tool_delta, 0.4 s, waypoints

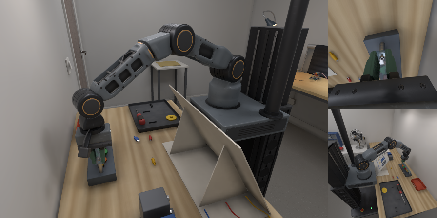R -210 400 492, 1 100 0, -96 1 -28, 16. Base. Camera 498, 0 43 90, 100 1 0

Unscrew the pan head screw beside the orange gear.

R500500500500500605500
